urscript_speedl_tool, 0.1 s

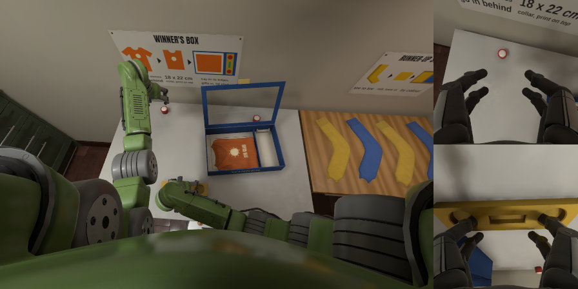R -151 842 197, 2 93 37, -100 0 7, 101, tips 18 -56 146, 18 62 146, -18 50 147, -18 -51 147. L -279 642 544, -5 93 37, 99 0 13, 64, tips 18 40 147, 18 -40 146, -18 -40 147, -18 40 147. Base. Camera 867, 0 90 44, 100 0 0

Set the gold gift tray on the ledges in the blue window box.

speedl(in_tool([-0.006, 0.001, -0.017, 0.00, 0.00, 0.00]), a=5) # right
rq_move(81) # right
set_thumb([0.000, -0.013, -0.004]) # right
set_index([0.000, 0.000, 0.000]) # right
set_middle([0.000, 0.000, 0.000]) # right
set_ring([0.000, -0.013, 0.004]) # right
speedl(in_tool([0.000, 0.000, 0.000, 0.00, 0.00, 0.00]), a=5) # left
rq_move(124) # left
set_thumb([0.000, 0.000, 0.000]) # left
set_index([0.000, 0.000, 0.000]) # left
set_middle([0.000, 0.000, 0.000]) # left
set_ring([0.000, 0.000, 0.000]) # left
set_base([0.000, 0.000, 0.00])
